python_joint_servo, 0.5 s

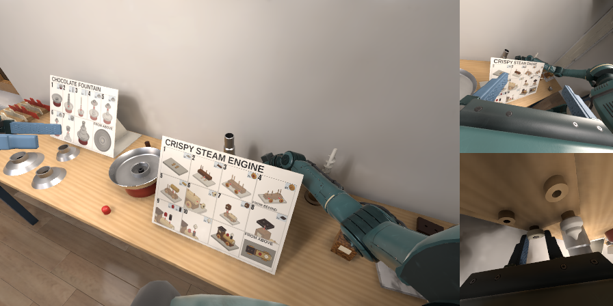R joints 34 24 -22 48 58 -38 -37, 653 -308 818, 66 26 -70, -36 93 0, 33. L joints 44 41 -13 88 -61 89 -31, 491 199 1212, 3 -96 -27, -91 -14 39, 110. Torso joints 496. Base. Head -17 41. Camera 110 -25 1432, 72 -22 -66, -29 -96 0
right.servo_j([0.596, 0.414, -0.383, 0.841, 1.010, -0.660, -0.641])
right.gripper.move(0.033)
left.servo_j([0.769, 0.724, -0.233, 1.534, -1.073, 1.552, -0.542])
left.gripper.move(0.110)
torso.move(0.496)
base.move(0.000, 0.000, 0.000)
head.move(-0.299, 0.722)

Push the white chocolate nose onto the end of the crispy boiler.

right.servo_j([0.580, 0.462, -0.384, 0.995, 0.923, -0.752, -0.467])
right.gripper.move(0.027)
head.move(-0.298, 0.722)
